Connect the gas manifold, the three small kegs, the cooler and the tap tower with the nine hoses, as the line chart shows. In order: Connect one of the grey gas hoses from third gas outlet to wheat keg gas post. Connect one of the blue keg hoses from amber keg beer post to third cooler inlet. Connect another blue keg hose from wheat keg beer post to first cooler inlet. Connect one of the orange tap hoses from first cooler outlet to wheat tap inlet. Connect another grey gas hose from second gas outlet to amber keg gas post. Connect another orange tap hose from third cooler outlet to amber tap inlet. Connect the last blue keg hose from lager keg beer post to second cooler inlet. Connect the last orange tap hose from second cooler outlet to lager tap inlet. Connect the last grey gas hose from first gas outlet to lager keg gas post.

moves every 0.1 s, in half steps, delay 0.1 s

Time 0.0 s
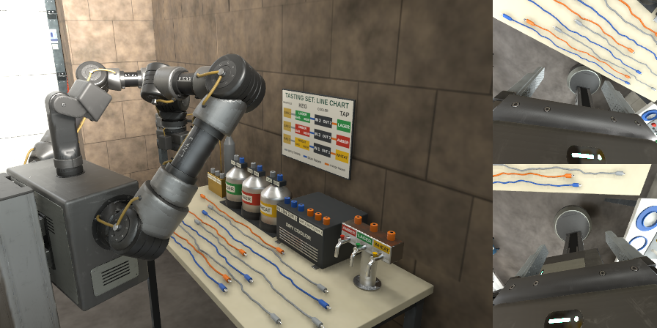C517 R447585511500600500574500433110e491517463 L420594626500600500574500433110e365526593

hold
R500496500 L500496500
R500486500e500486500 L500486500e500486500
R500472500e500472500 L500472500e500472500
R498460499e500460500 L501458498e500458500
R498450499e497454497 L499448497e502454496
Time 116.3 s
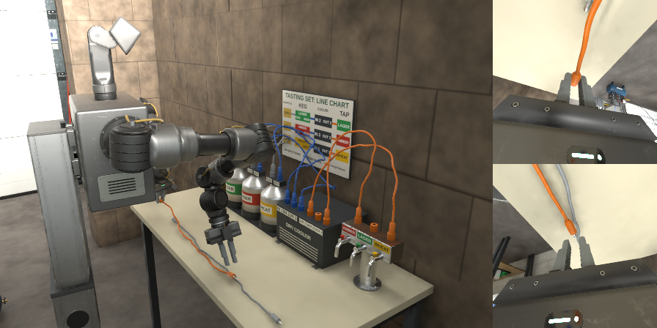C517 R483670539525593472588490546013e502569537 L394670675484593533423510437015e377570690

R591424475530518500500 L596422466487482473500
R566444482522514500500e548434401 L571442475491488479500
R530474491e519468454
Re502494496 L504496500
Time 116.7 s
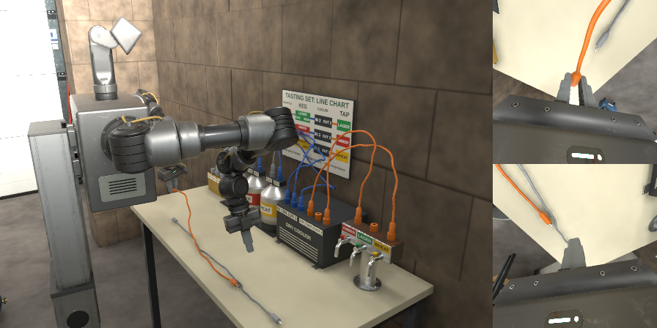C517 R497658535522597487593483534000e516553515 L410657669496596526432516429015e379561691

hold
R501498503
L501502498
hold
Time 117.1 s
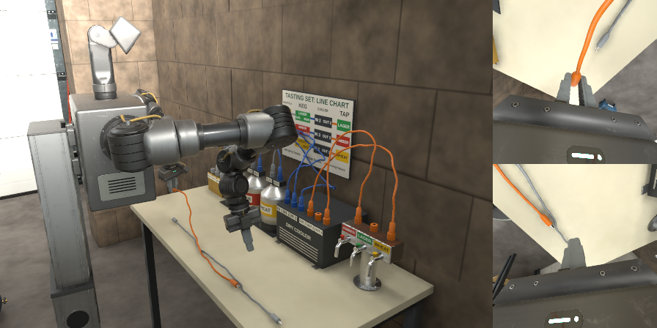C517 R497657536523596486593483534000e516552514 L410657670496597526432516428015e379561691

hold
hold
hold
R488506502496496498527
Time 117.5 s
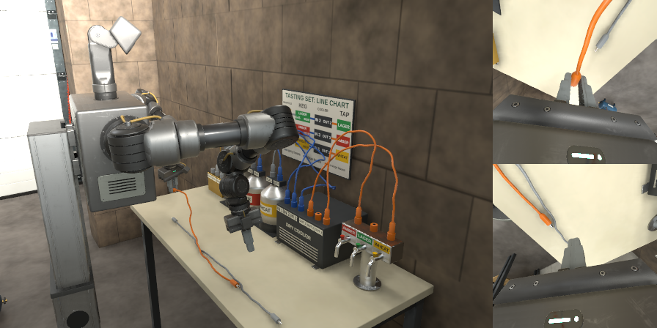C517 R497657535523596486593483534000e516552514 L410657669496596526432517429015e379561691

R478514500493492495500
R458526502487486490500e459526587
R442534504480482485500e429528629
R430540508477480482500e407548641
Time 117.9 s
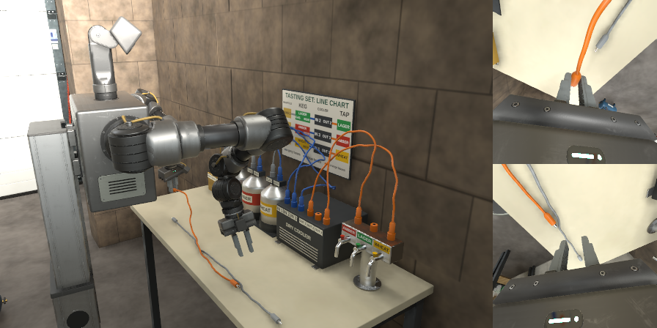C517 R492661535528594482589482541027e513555522 L410657669496596526432517429015e379561691

R430544508475478481500e397566628
R442552504478480484500e409574594
R461554501483484489500
R481548499490490492500
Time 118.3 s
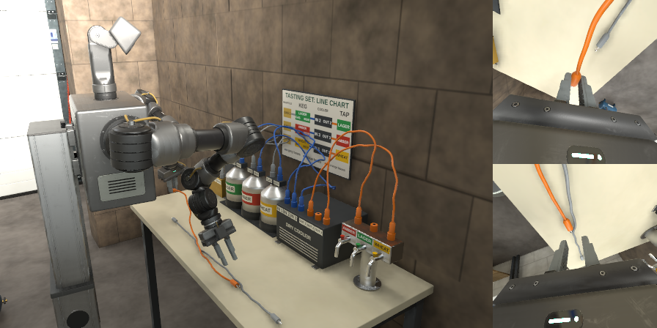C517 R479670537541587473580479556027e494566547 L410657670496597526432517429015e379561691

R494536498495494496500
R500518500
R500506500
R498500499500500500500
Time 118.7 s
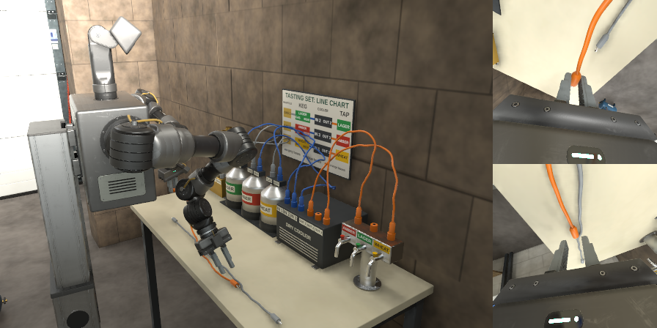C517 R478676537545585471578479559027e488575551 L410657669496596526432517429015e379561691

R498500499
hold
R506508496500498500500
R515524489
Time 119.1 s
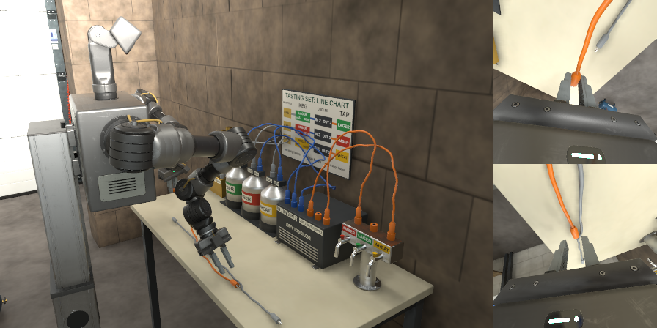C517 R478677537545585471578479560027e488575551 L410657669496596526432517429015e379561691

R522536483500498500500
R522540483500498500500
R517534485
R513524490
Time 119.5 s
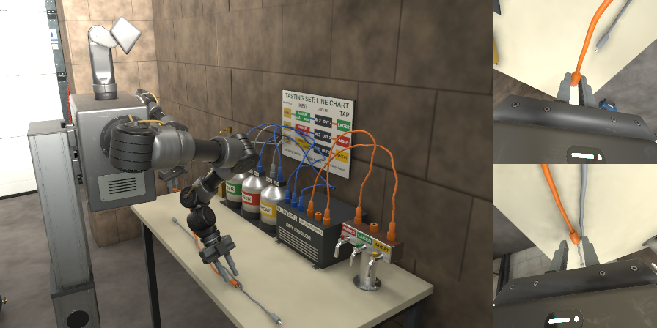C517 R482684533545585472577479561027e490581547 L410657669496596526432517429015e379561691

R507514494e509518484
R505506498
hold
hold
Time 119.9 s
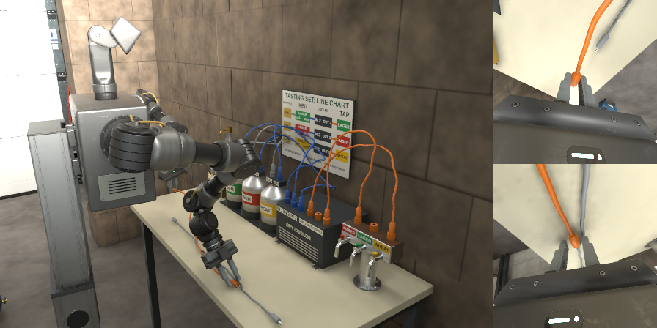C517 R483686533545585472577479561027e491583545 L410657669496596526432517429015e379561691

R498500499500500500492
hold
hold
hold
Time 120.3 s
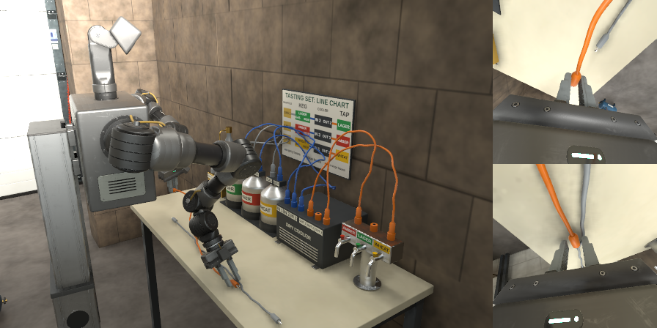C517 R483686533545585472577479561019e491583545 L410657669496596526432517429015e379561691

hold
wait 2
R500502500
R500502500500500500497
hold
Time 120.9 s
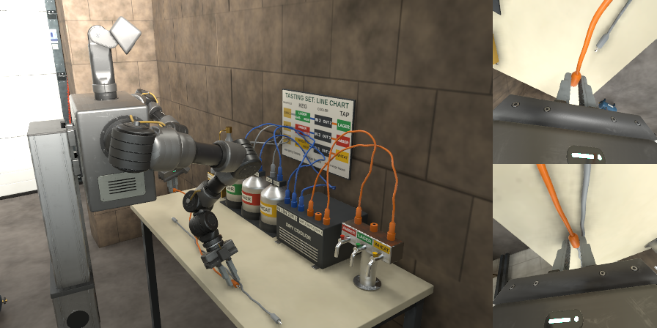C517 R483686533545585472577479561019e491583545 L410657669496596526432517429015e379561691

R499500497499500502500
R493500495496500505500
R492502494492500510500
R494504498487500516500
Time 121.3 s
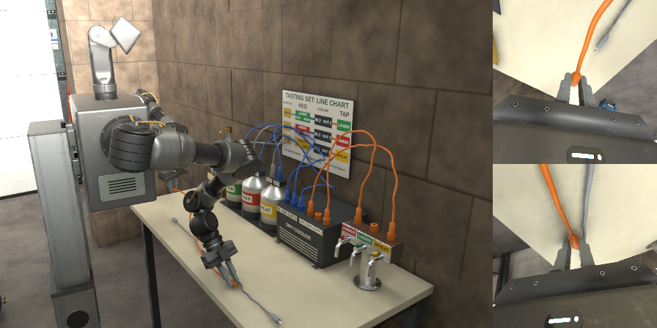C517 R482686532543585470577482561017e491583544 L410657669496596526432517429015e379561691

R498506499485500520497
R500506500485500520500
R498508499489500515496
R499508497494500508490
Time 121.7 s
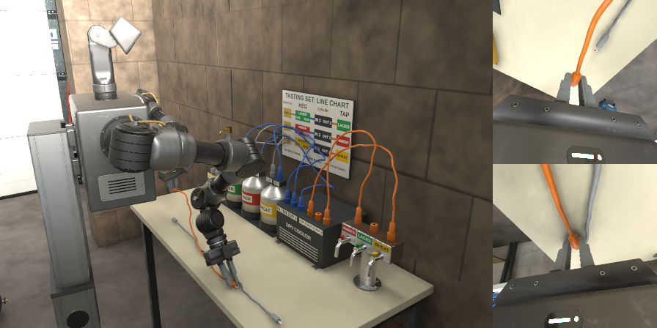C517 R482687532533586461578499562016e494581542 L410657669496596526432517429015e379561691

hold
hold
hold
R498492499506502502500 L503484499499498497500e492484503
R500474500510506502500 L506466496498496495500e488470504
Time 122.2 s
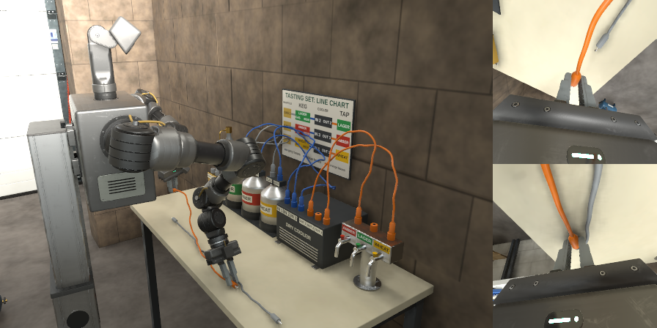C517 R482687532532586461578500562015e495581542 L410657669496596526432517429015e379560691

R513444501517510501500 L515446491494492489500e475460503
R525424497522514500500 L523440486494490484500
R548416490526518500500 L539446484491488479500
R568416483528518501500 L556458480491488479500
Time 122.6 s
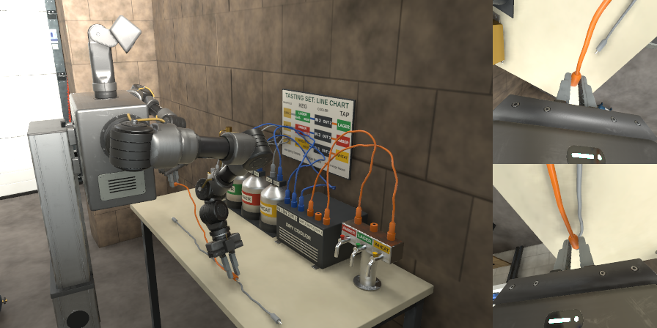C517 R484678532529590468582494557015e501572537 L412649668502597523437519425015e375554692

R581422477530518502500e575402382 L568470478491486479500
R585426477530518502500 L573476476491488479500
R585428477530518502500e558438340 L572476478491488479500
R585426477530518502500 L570476477490488478500
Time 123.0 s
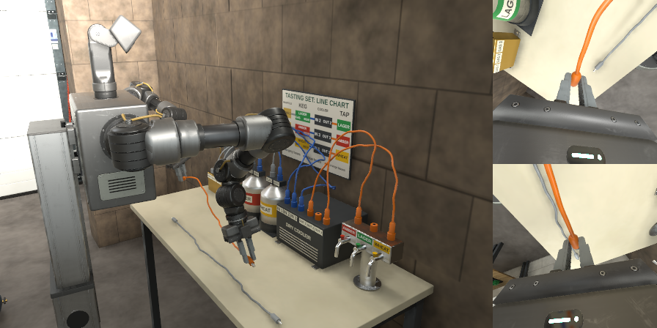C517 R498662529525595483588484545015e516553516 L424642664514597518446523419015e376551692

R584424474530518502500e528458319 L568474478490486478500
R586422475530518500500e510464324 L569474479491486479500e525488497
R586426475530518502500 L569476479491486479500e528486496
R589426479530518502500 L574474479491488479500e529496497
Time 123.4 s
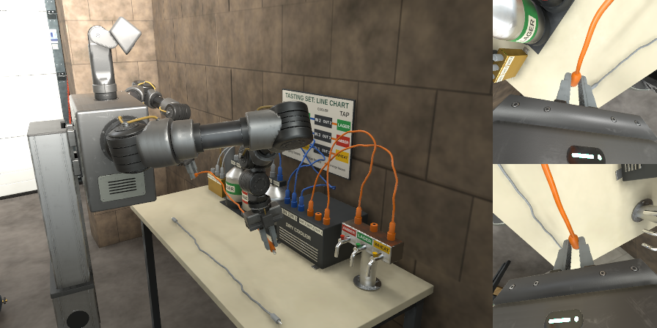C517 R515647524523597500593478529015e522544481 L438637660526596514458524413015e381550691

R589428483528518501500 L578468478491488479500
R591430490528518501500 L583460478491488481500
R594432498527518503500 L591450479489486480500
R597434501525520502500 L598442478488486482500
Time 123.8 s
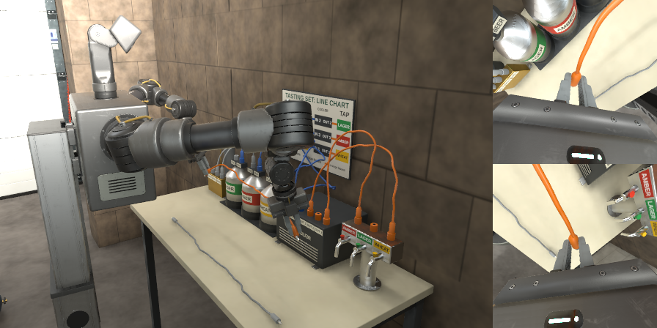C517 R535631520523596517596475511015e517538451 L456630655539592511470523408015e390547690

R601436503524520504500 L602438478490488483500
R600438505524518504500 L602438478492488484500
R600436505524518504500 L604438478490488483500e560466475
R597436506525518502500e494490493 L602438478489486485500e558470474
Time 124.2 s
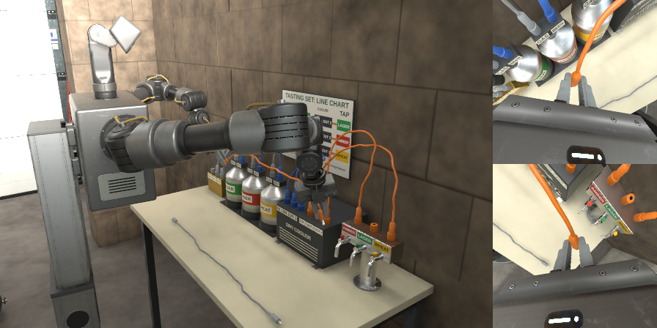C517 R553619521523593529597477496015e515537446 L473619651547588508480520404015e399543687

R599436507525518502500 L602436480490486483500e556476474
R599434507525518502500 L602436478490488483500e555478473
R597438506524518504500 L602440478490488483500
R591444505524518504500 L600446472489488485500
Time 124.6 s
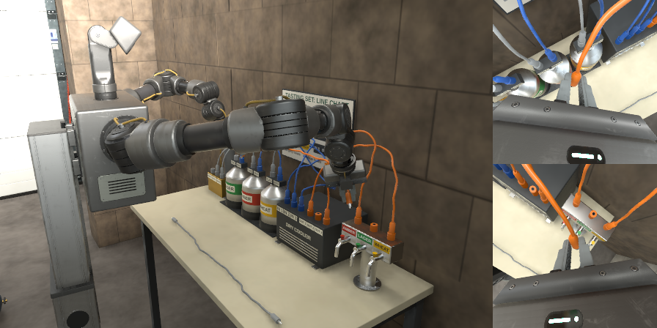C517 R572607522526588541596481481015e515535447 L494607647556583507490515402015e410538682

R575462507520518504500 L591464458491488485500
R558480511518516503500 L585486442492490488500
R535500515514514502500 L575508423493490491500
R522514516512512503500 L568522414494492493500e584512438
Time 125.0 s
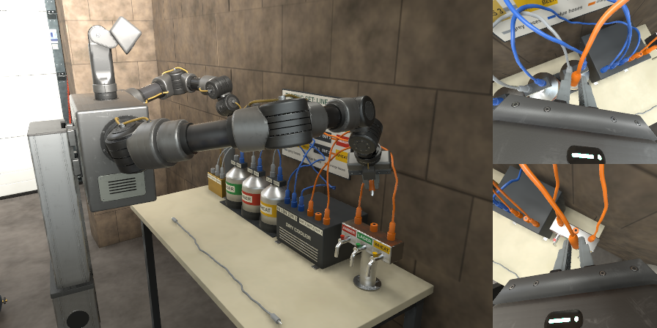C517 R589599524528581551593488466015e517537453 L514599637563577506500508400015e427537671

R515520517511512505500 L565532406493492495500e586516430
R513524516511510505500 L565532406493492495500e581518425
R513522516509510504500 L565534406494492493500e575526423
R513520516510510502500 L565532406494492493500
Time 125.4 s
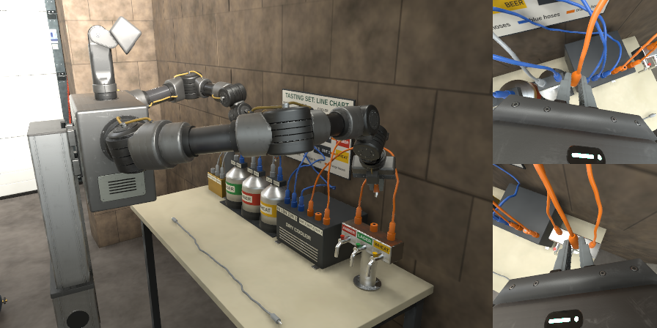C517 R591602527530579554591493459015e518541454 L526605622565576506505504400015e440539661

R512522518510510502500 L564532408494492493500
R512522518511512505500 L564530408493494495500
R514520519511512505500 L565532406493494495500e556534406
R513522516509510504500 L564532408494492493500e550532402
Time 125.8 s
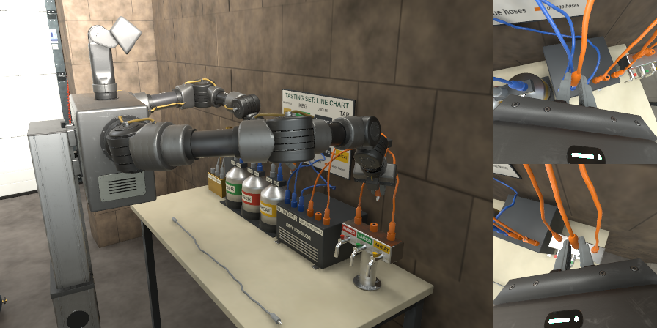C517 R594606530532575557588498452015e519546456 L539611603567574507511499401015e453546644

R513522516510510502500 L562532409494492493500e544534399
R511524515510510502500 L561532411495494491500e538534399
R506524516514510497500 L552532422499494487500
R500528515517508490500 L537536437505494483500
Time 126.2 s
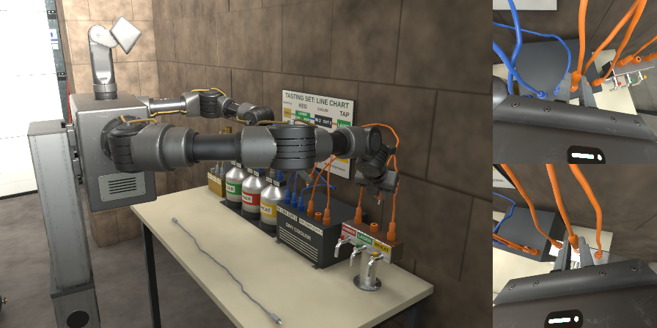C517 R597611534535572560584504446015e520550458 L552618585569572507516494401015e462552624

R492534510521506481500 L520536456510496476500
R486534507521504476500 L507536473513498473500
R486528503517502479500 L500528485513498475500
R490516504513502484500 L498520490510500482500
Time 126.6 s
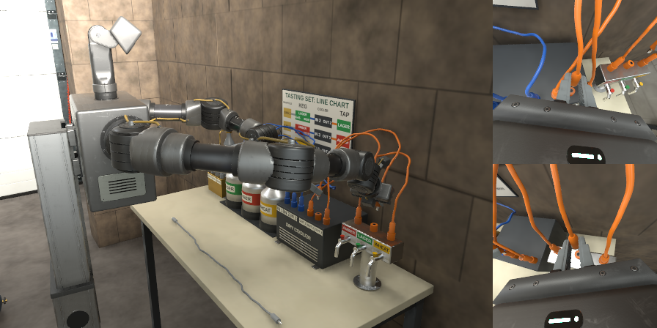C517 R596618536544561566582502443015e518560451 L558625575579560513518497402015e465560612

R494506504 L499510497504500491500
R497502503503500497500 L497504501502500496500
hold
hold
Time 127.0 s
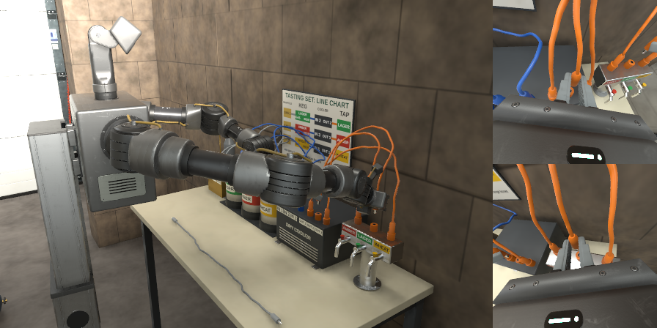C517 R595620536549553569582500442015e516565447 L558628573583553516519500402015e465564611

L500498500
hold
hold
hold
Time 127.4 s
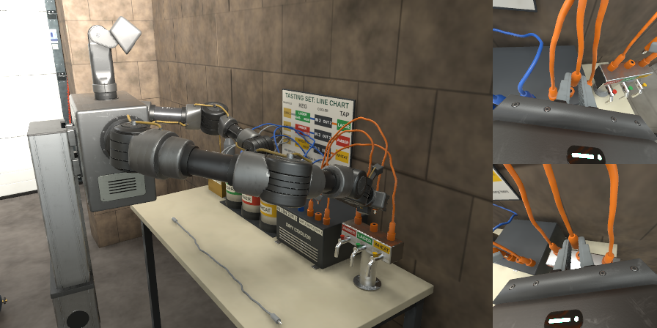C517 R595620536549553569582500442015e516565447 L558627574583553516519500402015e465564611

hold
hold
R498514499 L500514500
R498530499e503510508 L502530501
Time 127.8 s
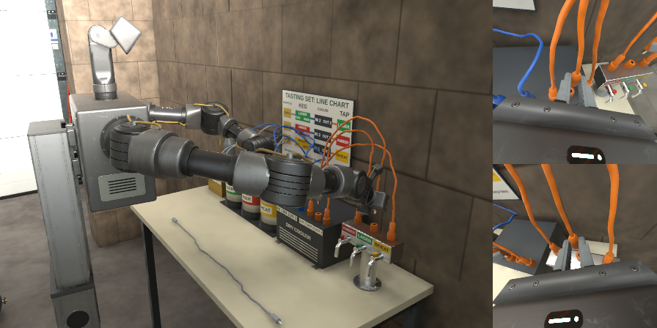C517 R595620536549553569582500442015e516565447 L558627574583553516519500402015e465564611

R498542499 L503542499
R500538500 L503540499
R498532499 L500532500
R500520500 L497520501
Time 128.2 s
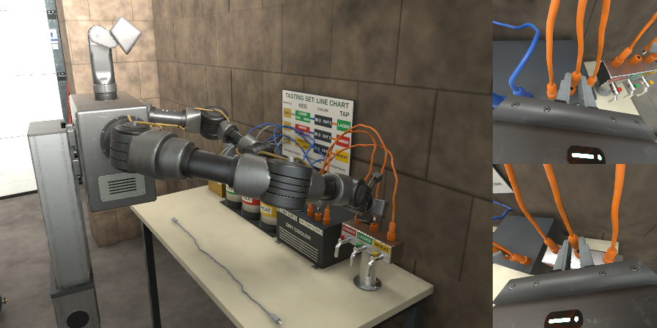C517 R595627536549553569582500442015e516568448 L558634573583553516519500402015e464568610

R498514499 L498514499
R498512499 L497512501
L500508500
R499508502
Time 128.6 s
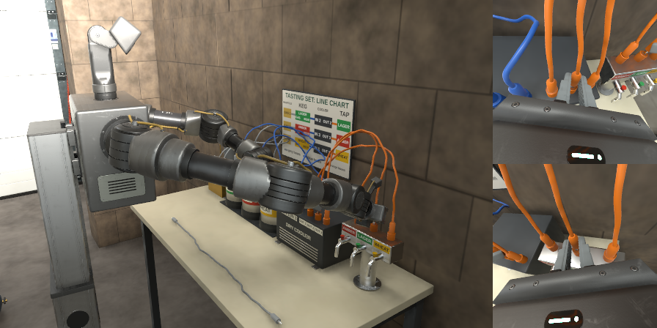C517 R595630536549553569582500442015e516570449 L558637574584552516519500402015e464571609

hold
hold
hold
R499516502 L500516500
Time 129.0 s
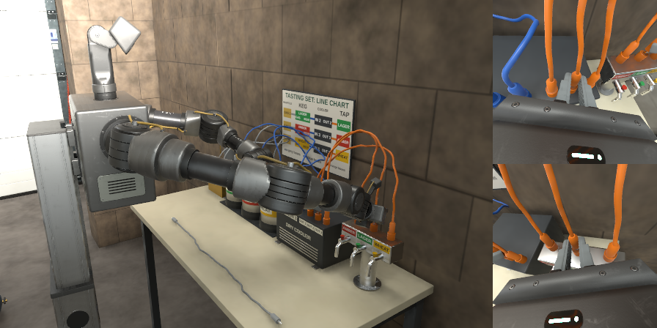C517 R595630536549552569582500442015e516570449 L558638574584552516519500402015e464571609

R499526502 L500526500
R499536502 L500534500e494530498
R499538502 L500534500e494532500
L500534500
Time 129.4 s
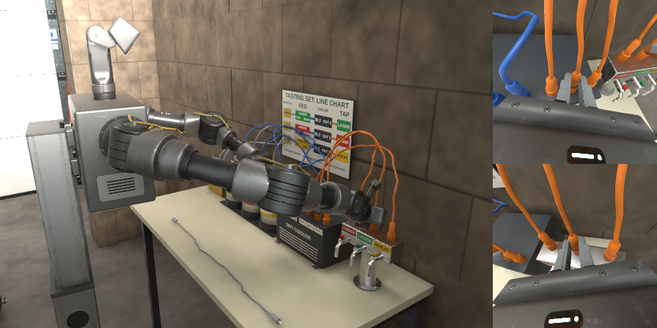C517 R595631536550551570581499442015e516572449 L558639574584551517519500402015e464573609

L501526498
R501512503 L501510498
R501498503 L501496498
R501494503 L500494500
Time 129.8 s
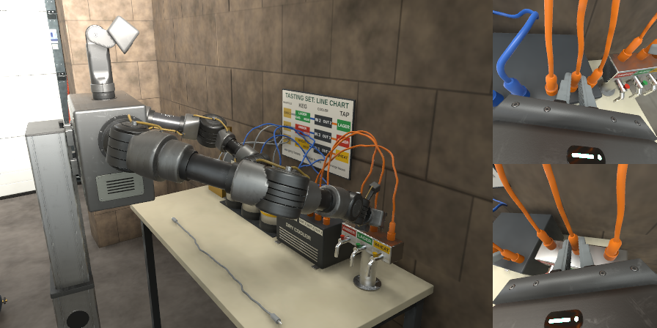C517 R595633536550551570581499442015e516573449 L558640574585550517519500402015e463575609

L500492500
R499494502
hold
hold
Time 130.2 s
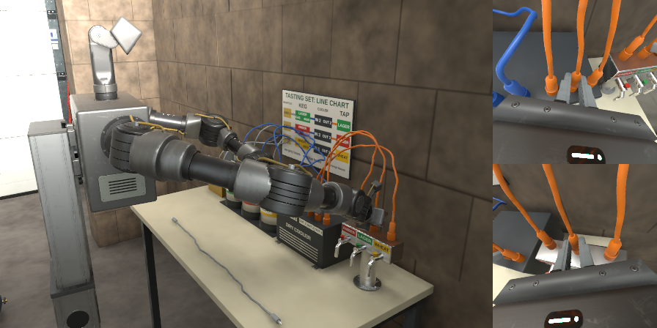C517 R595633536549553569582500442015e516572449 L558640574583554516519500402015e463574610

hold
R499494502501500498512 L498494499501500498512
hold
hold
hold
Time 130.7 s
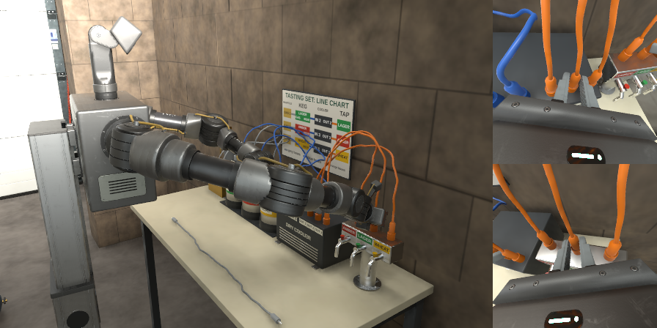C517 R595632536549553569582500442025e516571449 L558639573583553516519500402027e463574610

hold
hold
R498500495 L496498500
R489492485496498500500 L481490499501502503500
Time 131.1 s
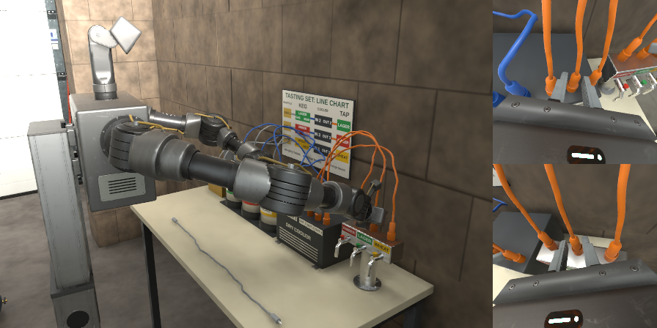C517 R595632536549553569582500442027e516571449 L558639573583553516519500402027e463574610

R475484472491496501500 L461482499503506508500
R457480463485492500500 L434482507505510513500e494476550
R445486460478486502500 L413486522509512519500e492470566
R439498464471482501500 L399498540511516526500e483478577
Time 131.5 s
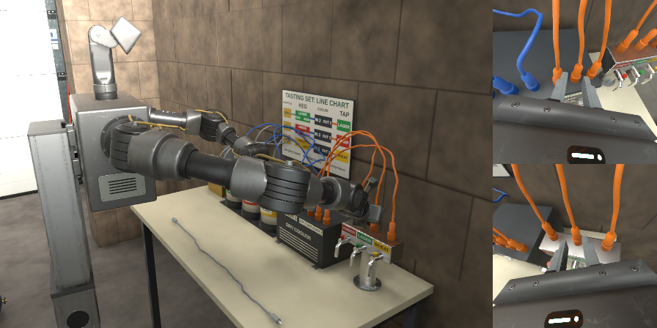C517 R589629530547558567584496445027e515568444 L549637574581558514514504401027e463571616

R434512470467480501500 L393510553513518531500e478482578
R435522475465480501500 L394518562514520534500e477480577
R435522475464480502500e500464496 L391518563514520534500e474478572
R435522475464480502500e502466501 L391518563514520534500e473476565
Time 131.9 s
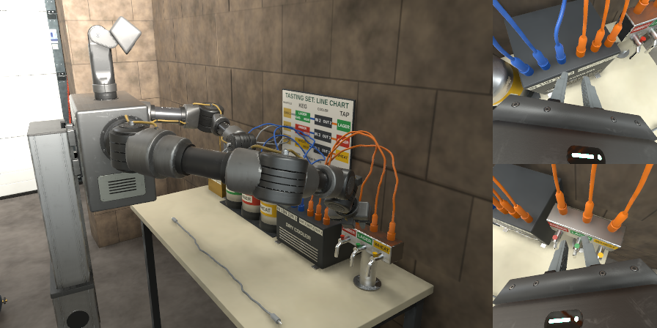C517 R576632524538572558590486459027e513561438 L528638584569572510499514401027e459567631

R434520472464480502500e503468503 L390518562516520535500e475476561
R434522472464480502500 L387520563516520535500e472478556
R435520473464480502500 L390518562515520532500e471478555
R435524473464480502500 L389522564514520534500e471470549
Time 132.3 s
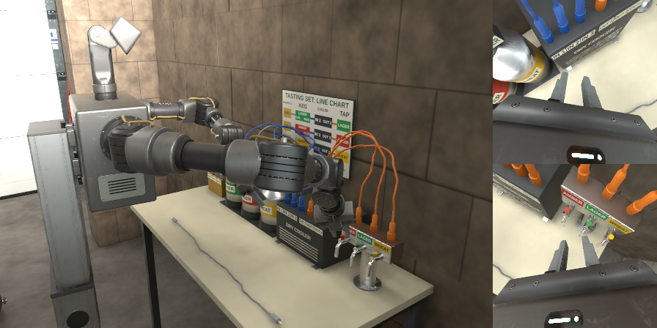C517 R564636519530585544595479476027e513555438 L507641596553584509482522404027e454562644

R435528475465480501500 L389526564514520534500e474460541
R436534476467482501500 L391530563515520532500e477470540
R438540472467482501500 L391532563515518532500e476480536
R438544472467482501500 L390538562515518532500e476480531
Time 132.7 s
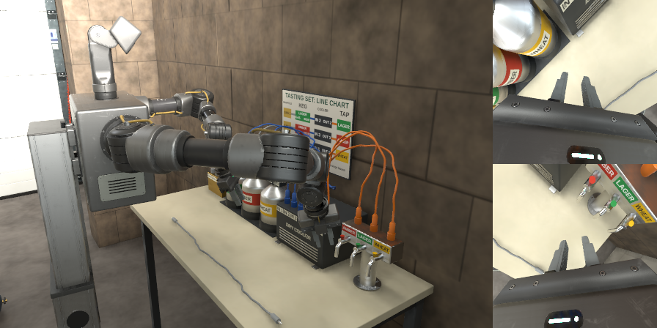C517 R551642514525593527597476494027e515551441 L485646608536592511464525410027e448556653

R440542473467482501500e517502537 L391536565513518531500e477484529
R437544474467482501500e518508546 L391538563513518531500
R438544472467482501500 L391538563513518531500
R439538475469482502500 L393532564513520531500
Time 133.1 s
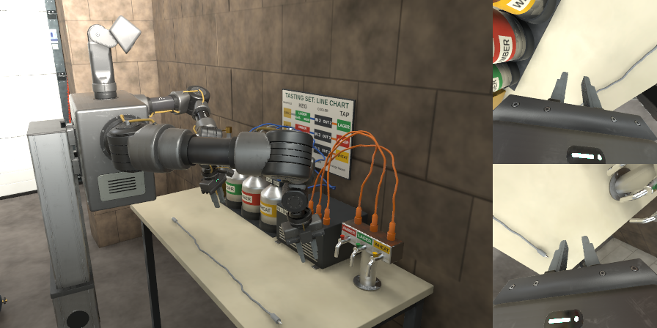C517 R537651507522597506596477513027e518552451 L462655622516597517446523419027e441555661

R438542472469482502500 L391534563513520531500
R438542472467482501500 L393534564514518530500
R440540473467482501500 L394534562514518530500e476526522
R440540473467482501500 L393534564514518530500e477526519
